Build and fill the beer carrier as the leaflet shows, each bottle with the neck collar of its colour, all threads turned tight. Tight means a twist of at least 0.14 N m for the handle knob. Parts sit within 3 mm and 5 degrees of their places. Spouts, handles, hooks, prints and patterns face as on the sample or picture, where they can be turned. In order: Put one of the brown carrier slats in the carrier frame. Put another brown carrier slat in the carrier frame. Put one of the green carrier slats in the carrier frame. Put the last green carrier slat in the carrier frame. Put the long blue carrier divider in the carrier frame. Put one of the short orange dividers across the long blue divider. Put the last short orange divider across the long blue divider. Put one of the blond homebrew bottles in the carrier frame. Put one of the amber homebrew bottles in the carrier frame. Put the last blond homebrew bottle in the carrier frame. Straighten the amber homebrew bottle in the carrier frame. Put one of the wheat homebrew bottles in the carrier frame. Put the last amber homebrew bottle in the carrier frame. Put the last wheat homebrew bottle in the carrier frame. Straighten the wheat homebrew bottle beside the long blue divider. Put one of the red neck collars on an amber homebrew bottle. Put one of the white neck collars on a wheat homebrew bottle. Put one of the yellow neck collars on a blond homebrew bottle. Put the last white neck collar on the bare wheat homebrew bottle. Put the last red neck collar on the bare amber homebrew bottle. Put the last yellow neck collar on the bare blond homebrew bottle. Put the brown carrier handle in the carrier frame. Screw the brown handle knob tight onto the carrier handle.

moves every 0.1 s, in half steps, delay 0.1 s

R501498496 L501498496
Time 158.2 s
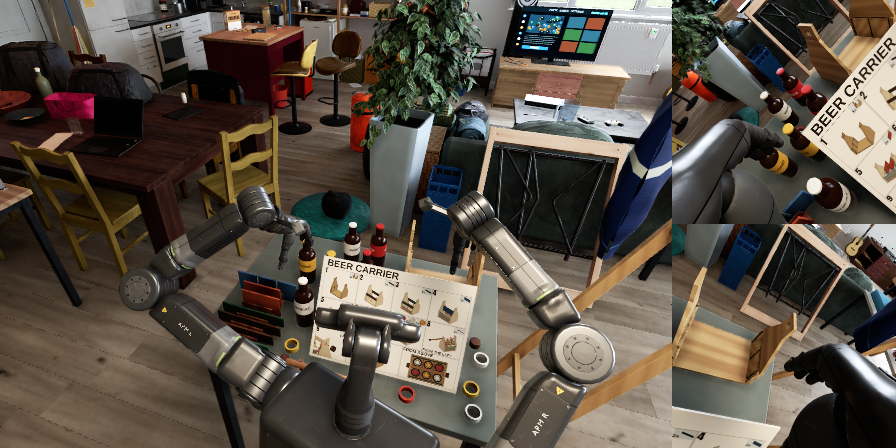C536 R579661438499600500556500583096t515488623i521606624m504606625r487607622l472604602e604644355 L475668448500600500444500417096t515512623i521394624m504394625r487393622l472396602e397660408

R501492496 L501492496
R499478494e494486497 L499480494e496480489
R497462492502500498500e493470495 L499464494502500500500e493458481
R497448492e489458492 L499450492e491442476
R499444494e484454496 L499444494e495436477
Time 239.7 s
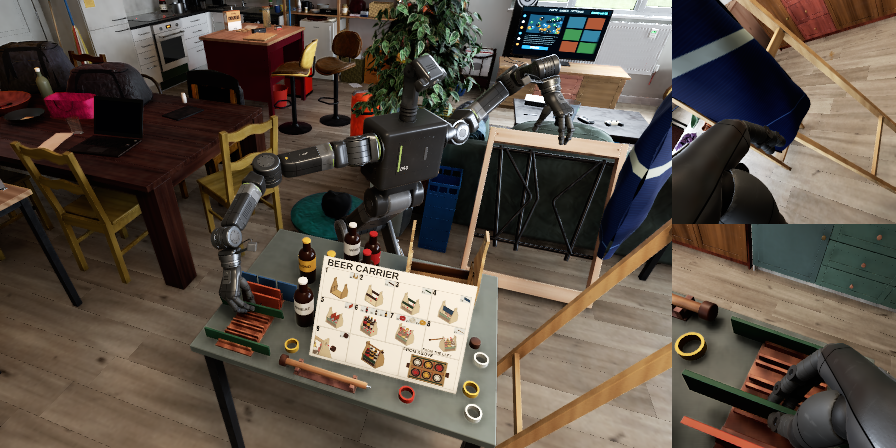C536 R435732462546589505467522408002t515539625i524556626m506557625r490541558l479540552e442664554 L683635570500600500457500590096t515512623i524395624m506394625r490460566l479461560e681617664

R505492497t501511496r500501499
R503498496l500501499
Ri499493497m500495497r500501499
Rt501510497r500501499
hold
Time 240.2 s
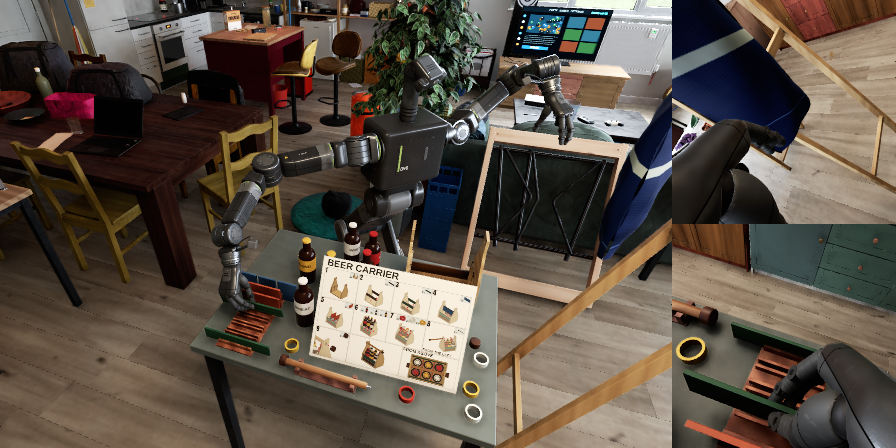C536 R435730461546589503466521408002t515539625i524555626m506556625r490542556l478542551e441664555 L683635570500600500457500590096t515512623i524395624m506394625r490460566l479461560e681616664

R502498500
R502498500
hold
hold
R513480496t502516494i498492497m499493497
R525460492t502518493m499492496
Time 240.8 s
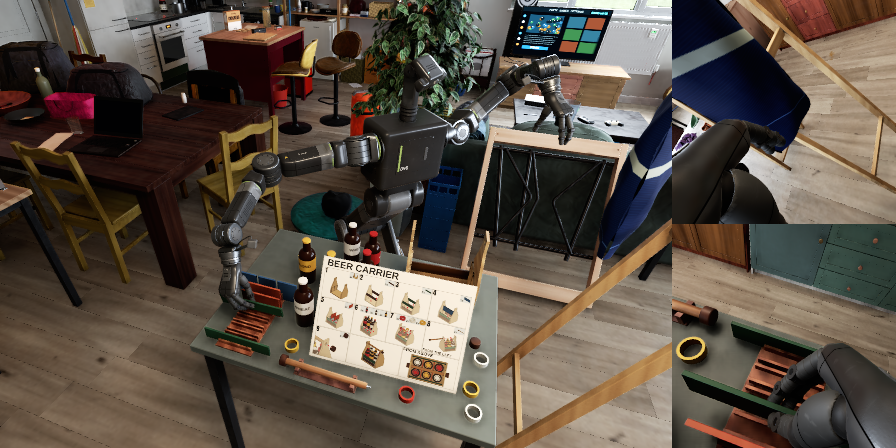C536 R435730462546589503466521408002t515539625i524555625m507556625r490543556l478542551e441664556 L683635570500600500457500590096t515512623i524395624m506394625r490460566l479461560e681616664

R544438488i498491496
R556422488t502515495i498492497m500493497
R565408487t501512496i498493497m500494497
R566406489t502514495i498492497m499493497
R570406494t502516495i498491497
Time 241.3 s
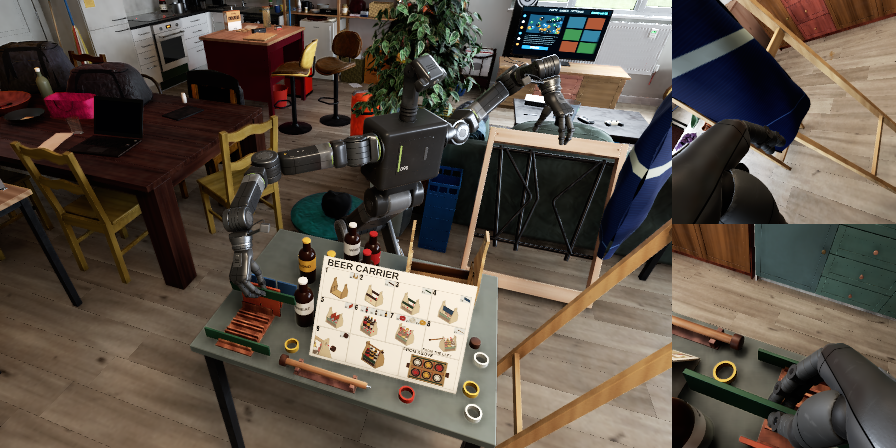C536 R448711459546589503465521408001t515540625i524555625m507556625r490543556l478542551e440663558 L684635570500600500457500590096t515512623i524395624m506394625r490460566l479461560e681616664

R571408498500500500500t502517493i498490496m499492496
R575408501
R578412505498498500500
R582416508t502517494
R583420512498498502500
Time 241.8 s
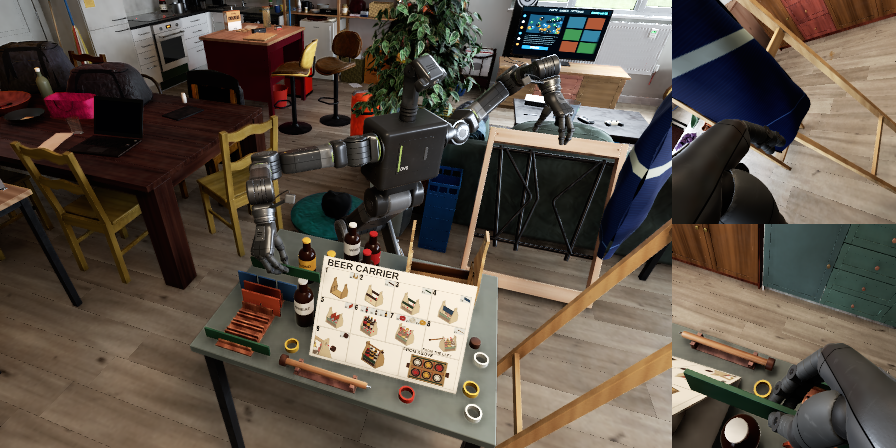C536 R465690459545589502466520408001t515540624i523555625m506556624r490543556l478542551e441661556 L683635570500600500457500590096t515512623i524395624m506394625r490460566l479461560e681616664

R586426517
R592432522498498502500
R597442526
R601452531498496500500
R602466535
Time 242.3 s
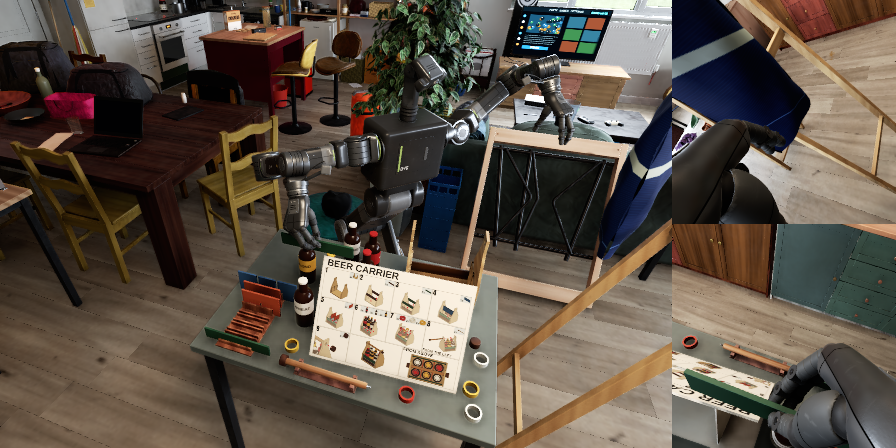C536 R490670465544590501466517407001t515540625i523555625m506556624r490543556l478542551e443658550 L684635570500600500457500590096t515512623i524395624m506394625r490460566l479461560e681616664

R605476542498496502500
R606486546
R605496546
R602502547500498500500
R604506552498498502500
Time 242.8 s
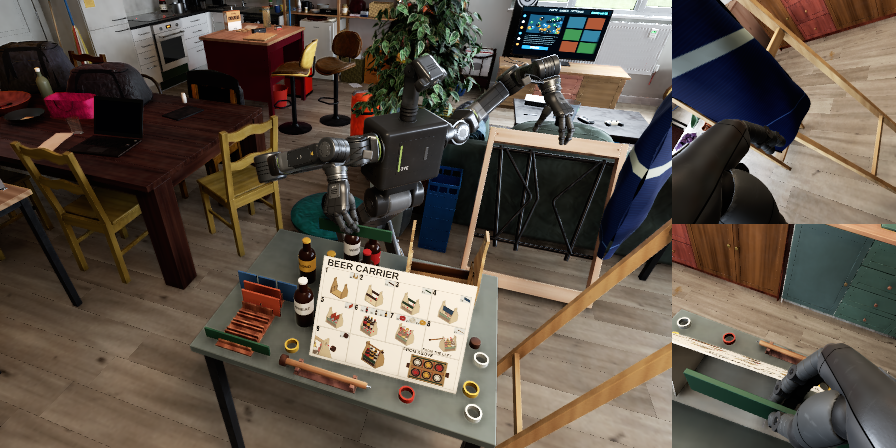C536 R514666475543590500468515407001t515540625i523555625m506556624r490543556l478542551e446655542 L684635570500600500457500590096t515512623i524395624m506394625r490460566l479461560e681616664

R601506553498498502500e531474454 Le500500500
R601506553
R601502555500498500500
R599502555500498500500t502515495i498491497
R599500555498498502500t502517494m500492496
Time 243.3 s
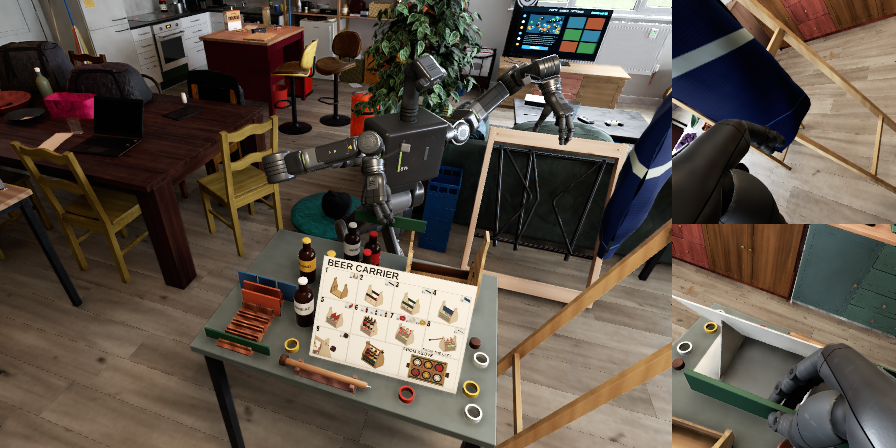C536 R543668491542591499469513406001t515540625i523555625m506556624r490543556l478542551e456648529 L684635570500600500457500590096t515512623i524395624m506394625r490460566l479461560e681616664

R599500555498498502500e585450434
R601504555i498490496e596446437
R599510553498498500500e609452443
R596522550e614462450
R596536546498496502500
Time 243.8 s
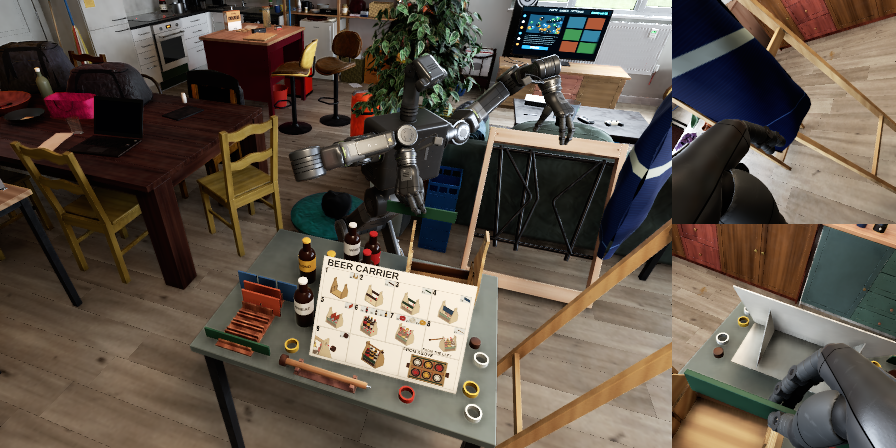C536 R567669504541591497470510405001t515540625i523555626m507556624r490543556l478542551e479636511 L684635570500600500457500590096t515512623i524395624m506394625r490460566l479461560e681616664

R587552539t501515494i499491496
R578568532t501513495i499492497m499493497
R565584524t501513496
R554594518498498500500t501512496i498493497m499494497e586538480
R539598512t501514495m499493497e569546486
